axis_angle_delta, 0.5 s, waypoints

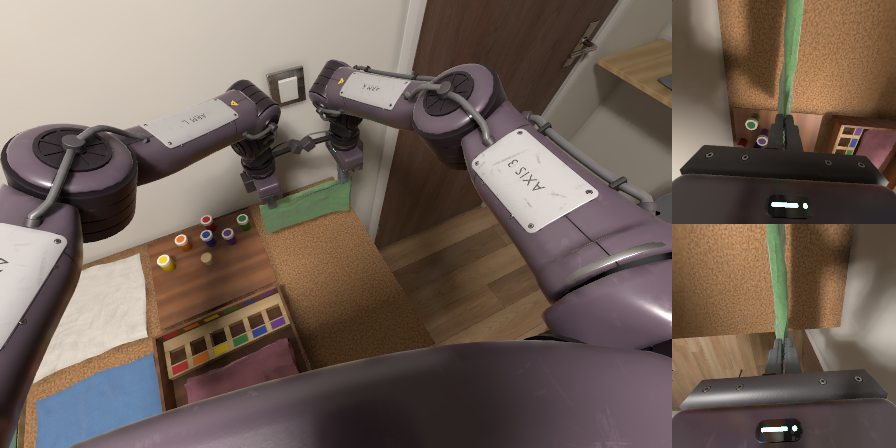R 646 -158 180, -1 0 -100, 98 22 -1, 3. L 605 35 182, 0 0 -100, -98 -21 0, 2. Base. Camera 127 -17 790, 53 -12 -84, -23 -97 0

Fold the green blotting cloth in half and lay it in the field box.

right position: 0.0 0.0 0.2; rotation: -0.53 -0.46 -0.72 0.6; gripper: 0.6
left position: 0.0 0.0 0.2; rotation: -0.11 0.87 -0.49 0.5; gripper: 0.0
base: 0.0 0.0 0.0
